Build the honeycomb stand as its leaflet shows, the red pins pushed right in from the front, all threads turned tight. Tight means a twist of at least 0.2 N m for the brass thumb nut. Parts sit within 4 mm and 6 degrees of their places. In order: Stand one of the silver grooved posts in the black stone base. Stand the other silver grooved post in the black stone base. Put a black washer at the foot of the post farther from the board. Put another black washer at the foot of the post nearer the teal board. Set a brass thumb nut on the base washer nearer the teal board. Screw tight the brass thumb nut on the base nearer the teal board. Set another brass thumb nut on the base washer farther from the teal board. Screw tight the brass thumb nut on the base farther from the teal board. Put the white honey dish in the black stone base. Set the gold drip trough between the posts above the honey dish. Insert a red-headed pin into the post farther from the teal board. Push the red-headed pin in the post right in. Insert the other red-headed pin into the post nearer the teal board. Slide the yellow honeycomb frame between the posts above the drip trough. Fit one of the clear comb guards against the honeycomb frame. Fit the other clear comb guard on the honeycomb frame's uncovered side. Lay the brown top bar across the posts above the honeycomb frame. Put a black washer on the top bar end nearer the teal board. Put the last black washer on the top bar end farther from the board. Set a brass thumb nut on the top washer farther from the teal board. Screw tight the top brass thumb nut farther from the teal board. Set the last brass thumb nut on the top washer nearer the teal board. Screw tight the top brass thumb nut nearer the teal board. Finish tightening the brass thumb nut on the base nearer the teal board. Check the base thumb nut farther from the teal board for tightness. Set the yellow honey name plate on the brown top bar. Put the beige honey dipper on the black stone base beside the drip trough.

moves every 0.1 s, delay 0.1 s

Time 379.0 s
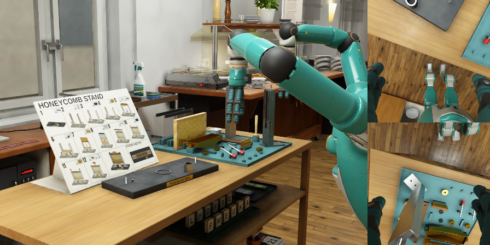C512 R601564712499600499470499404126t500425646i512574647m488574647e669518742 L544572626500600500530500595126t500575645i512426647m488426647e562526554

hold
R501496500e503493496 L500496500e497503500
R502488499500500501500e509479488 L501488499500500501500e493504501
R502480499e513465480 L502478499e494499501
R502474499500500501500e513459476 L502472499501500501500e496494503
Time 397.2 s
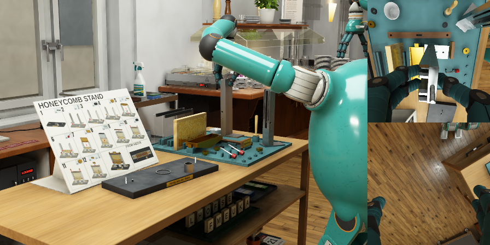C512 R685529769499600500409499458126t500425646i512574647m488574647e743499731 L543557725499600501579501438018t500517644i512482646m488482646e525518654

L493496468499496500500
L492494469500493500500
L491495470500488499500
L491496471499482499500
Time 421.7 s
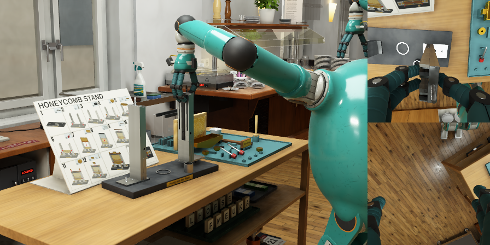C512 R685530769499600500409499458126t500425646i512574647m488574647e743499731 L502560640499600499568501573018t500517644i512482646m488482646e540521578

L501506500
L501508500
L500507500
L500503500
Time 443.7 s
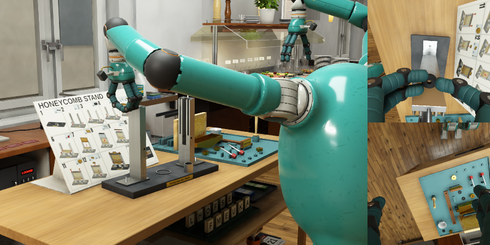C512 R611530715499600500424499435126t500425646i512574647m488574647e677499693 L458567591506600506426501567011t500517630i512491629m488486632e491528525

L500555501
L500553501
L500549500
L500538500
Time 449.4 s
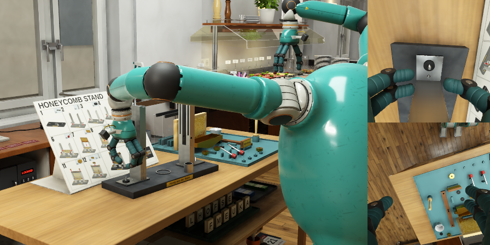C512 R602542715499600500424499435106t500438646i512561647m488561647e672500696 L458603591504600507427498568037t500528629i512473631m488474631e491533522

R469543500500499500500t500506500i500488500m500488500 L501448500503500503500
R468543500t500507500i500489498m500489498e473506508 L501448500503500504500
R468542501t500507499i500489493m500489493e471506507 L501448500503500504500
R468542500501499501500t500508500i500488488m500488488e469508507 L502448501503500504500
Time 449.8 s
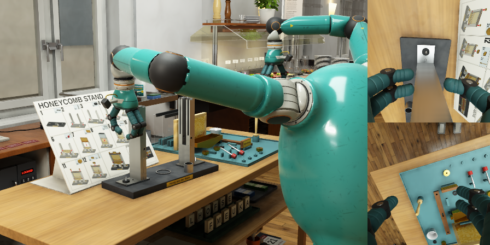C512 R586563715500600500425500434081t500447646i512545646m488545646e657504701 L458577591497599512427489567038t500528629i512473631m488473631e495527518

R468542500t500508498i500488486m500488486 L507450506503500504500
R468542500500499501500t500509495i500489490m500489490 L513453512503500504500
R468542500t500509492i500490495m500490495 L520459520503500504500e495494513
R469543500t500510488i500497498m500497498 L526466526503500504500
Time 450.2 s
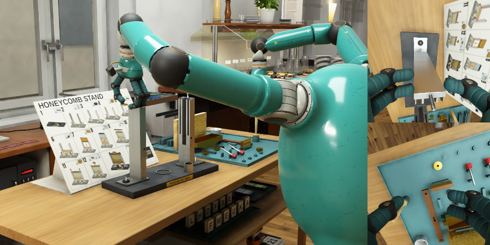C512 R573580715500600500425500433059t500455644i512531632m488531632e646508703 L461558594492598517427483567038t500528629i512473631m488473631e494525520

R469542500500499500500t500512488i500495499m500495499 L530469529503500504500
R469543500t500510492 L531472530503500504500
R469540500t500508496 L529473530503500504500
R472537500t500506499 L527475527503500503500
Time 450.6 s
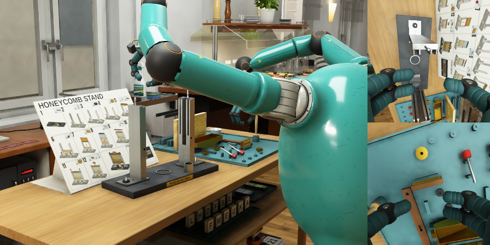C512 R558601715501600500426500433037t500470630i512525630m488525630e625521704 L475542608484596522429474565038t500528629i512473631m488473631e490522533

R483531500t500498503i500497499m500497499 L521481521502501502500
R493523500t500502500i500499500m500499500 L514487514501501502500
R499512500i500500501m500500501 L508493507501500501500
Ri500501501m500501501
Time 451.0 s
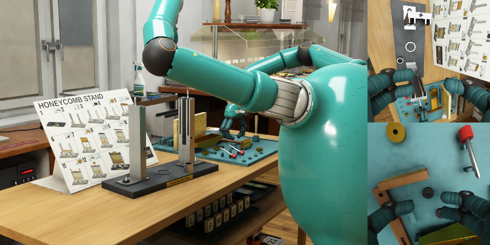C512 R551613715500600500426500433033t500473631i512523630m488523630e619528704 L483534617481595524431469565038t500528629i512473631m488473631e488520541

hold
hold
hold
R500500500
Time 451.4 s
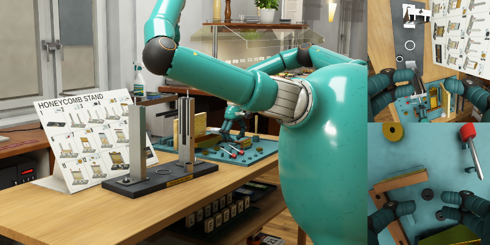C512 R551613715500600500426500433032t500475629i512524631m488524631e619528704 L483534617481595525430469565038t500528629i512473631m488473631e488520541

R500505501500499500500
R500513502
R500518503
R500517502
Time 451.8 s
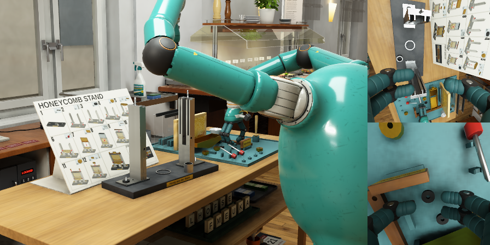C512 R551618716500600500427500432032t500475629i512524631m488524631e619531704 L483534617481595525430469565038t500528629i512473631m488473631e488520541

R499512500
R500505500
R500501500
hold
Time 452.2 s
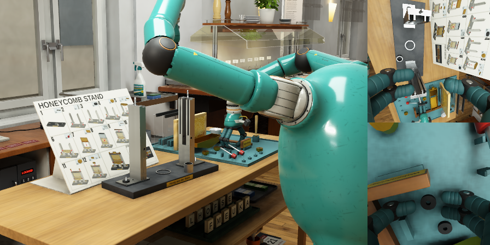C512 R551621716500600500427500432032t500475629i512524631m488524631e618533704 L483534617481595525430469565038t500528629i512473631m488473631e488520541

hold
Rt500505500i500495500m500495500
hold
Ri500495500m500495500
Rt500503500i500495500m500495500
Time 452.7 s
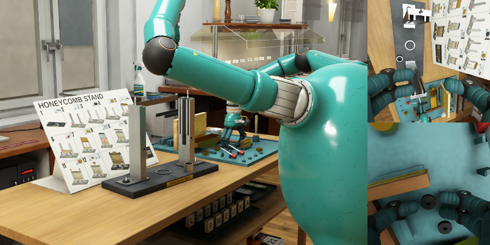C512 R551621716500600500427500432023t500479629i512519631m488519631e618533704 L483534617481595525430469565038t500528629i512473631m488473631e488520541

Ri500495500m500495500
Rt500503500i500495500m500495500
Rt500503500i500495500m500495500
Rt500504500i500495500m500495500
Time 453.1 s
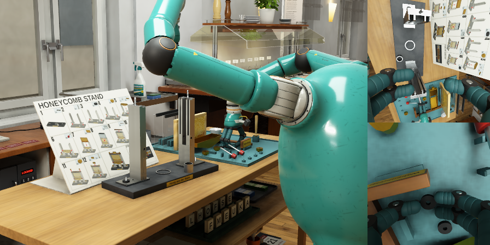C512 R551621716500600500427500432016t500481630i512515631m488515631e618533704 L483534617481595525430469565038t500528629i512473631m488473631e488520541

Rt500504500i500495500m500495500
Rt500504500i500495500m500495500
Rt500501499i500498499m500498499
Rt500503497i500497497m500497497
hold
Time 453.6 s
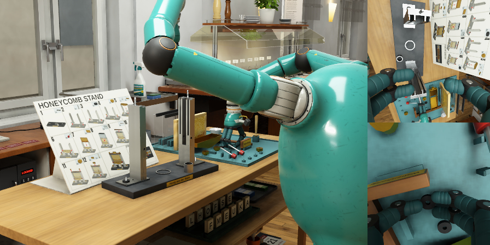C512 R551621716500600500427500432011t500483631i512511632m488511632e618533704 L483534617481595525430469565038t500528629i512473631m488473631e488520541

Ri500498498m500498498
hold
hold
R499489499500499500500
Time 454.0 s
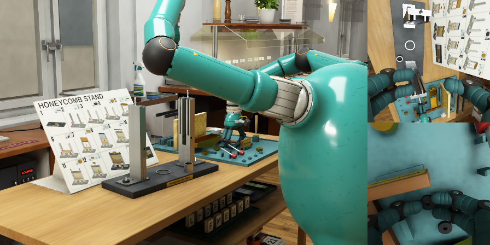C512 R551621716500600500427500432012t500483630i512512631m488511631e618533704 L483534617481595525430469565038t500528629i512473631m488473631e488520541

R497478496500497500500
R490473484500487501500
R482474471499477501500
R478475463499472501500
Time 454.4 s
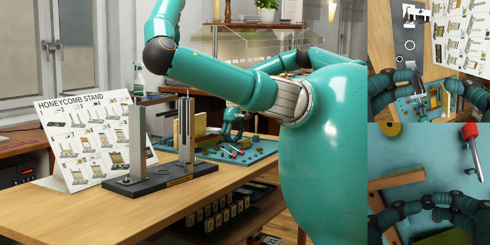C512 R549613713499600500433500426012t500483630i512512631m488511631e618528703 L483534617481595525430469565038t500528629i512473631m488473631e488520541

R476477461499470501500
R475482459499469501500
R473489457499469501500
R473495456499469501500
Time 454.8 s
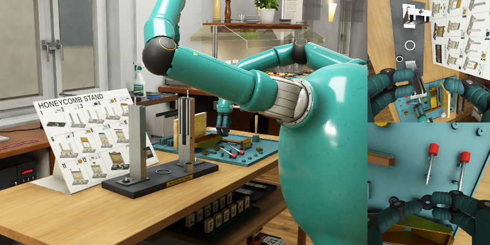C512 R539603695498600498472498404012t500483630i512512631m488511631e611525698 L483534617481595524430469565038t500528629i512473631m488473631e488520541

R473498456499469502500
R473498456499469502500
R473497456499469502500
R473494456500469503500
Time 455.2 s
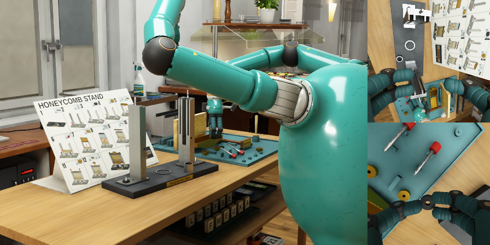C512 R525602673497600496526497403012t500483630i512512631m488511631e597528688 L483534617481595524430469565038t500528629i512473631m488473631e488520541

R473492457500470503500
R474491459500471503500
R477493463500474502500
R486503477500483501500
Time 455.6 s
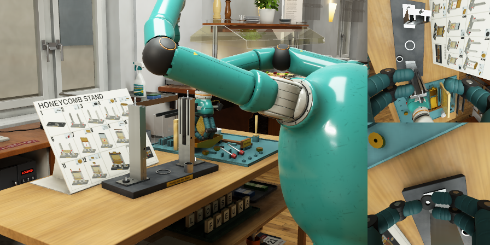C512 R514598655495600495566499425012t500483630i512512631m488512631e587530676 L483534617481595524430469565038t500528629i512473631m488473631e488520541

R494513490500493501500
R499512499
hold
hold
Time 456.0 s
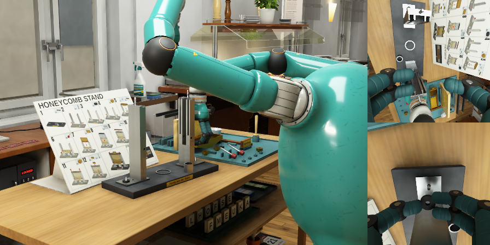C512 R511602650495600494573500432012t500483630i512512631m488511631e585532675 L483534617481595524430469565038t500528629i512473631m488473631e488520541

hold
R500510498
R500520498
R500520498
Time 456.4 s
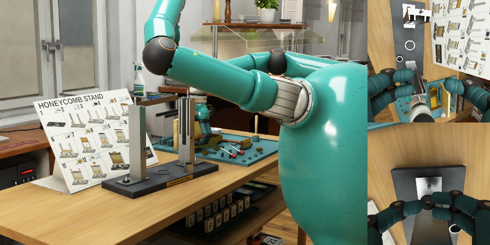C512 R511603650494600494573500432012t500483630i512512631m488511631e585533675 L483534617481595525430469565038t500528629i512473631m488473631e488520541

R500515499
R500512499
R500510500
R500508500
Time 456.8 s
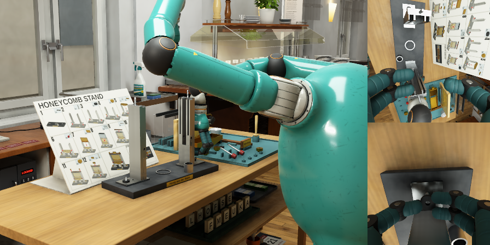C512 R511611649495600494573500432012t500483630i512512631m488511631e584538674 L483534617481595525430469565038t500528629i512473631m488473631e488520541

R500507500500499500500
hold
hold
hold
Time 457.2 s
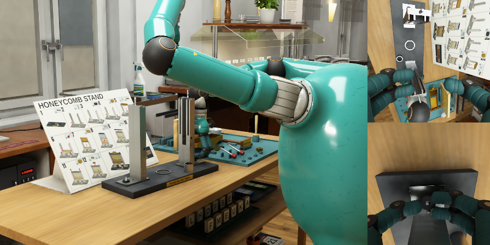C512 R511614650495600494574500432012t500483630i512512631m488511631e584539674 L483534617481595525430469565038t500528629i512473631m488473631e488520541

R500504500
R500508500t500503498i500498499m500498499
Rt500501500i500499500m500499500
Rt500499500i500501500m500501500
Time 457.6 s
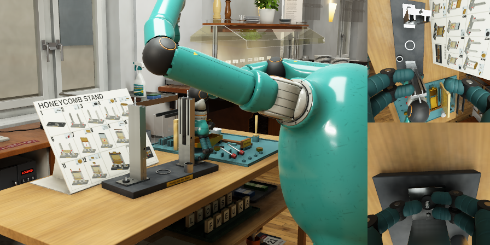C512 R511616650495600494574500432012t500483630i512512631m488512631e583540674 L483534617481595525430469565038t500528629i512473631m488473631e488520541

Rt500498500i500502500m500502500
Rt500496500i500504500m500504500
Rt500495500i500508500m500508500
Rt500497500
